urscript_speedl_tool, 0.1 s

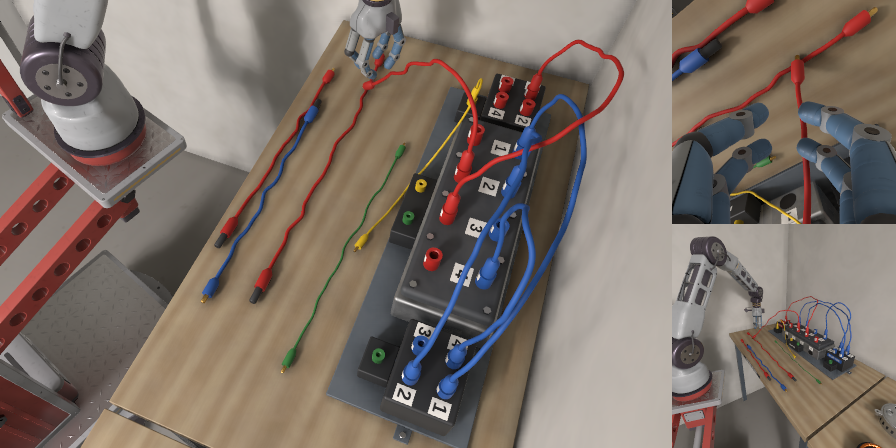R 81 726 835, 4 100 3, 79 -5 62, 25, tips 18 -20 147, 18 20 146, -18 19 147, -18 -20 147. Base. Camera 852, 0 85 53, 100 -1 0

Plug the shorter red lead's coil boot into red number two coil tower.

speedl(in_tool([0.147, 0.058, 0.132, 0.10, 0.43, 0.42]), a=5)
rq_move(206)
set_thumb([0.000, 0.000, 0.000])
set_index([0.000, 0.000, 0.000])
set_middle([0.000, 0.000, 0.000])
set_ring([0.000, 0.000, 0.000])
set_base([0.000, 0.000, 0.00])
